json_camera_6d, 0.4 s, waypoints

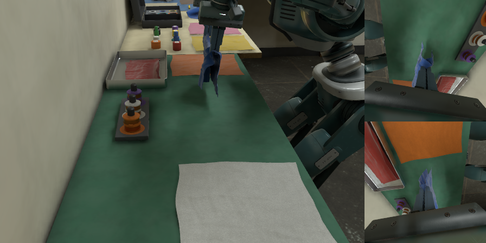R 82 -285 1209, -11 96 27, 99 9 9, 2. L 88 -197 1028, -12 80 58, -99 -9 -9, 1. Base. Camera 449, -1 -89 -45
{"right": {"position": [0.082, -0.285, 1.209], "rotation": [-0.065, -0.280, 0.958, 0.991, 0.092, 0.094], "gripper": 0.002}, "left": {"position": [0.088, -0.197, 1.028], "rotation": [0.023, 0.591, -0.806, -0.992, -0.085, -0.091], "gripper": 0.001}, "base": [0.000, 0.000, 0.000]}

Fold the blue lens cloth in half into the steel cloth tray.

{"right": {"position": [0.076, -0.296, 1.204], "rotation": [-0.069, -0.282, 0.957, 0.988, 0.114, 0.105], "gripper": 0.000}, "left": {"position": [0.082, -0.207, 1.022], "rotation": [0.017, 0.589, -0.808, -0.988, -0.116, -0.106], "gripper": 0.000}, "base": [0.000, 0.000, 0.000]}
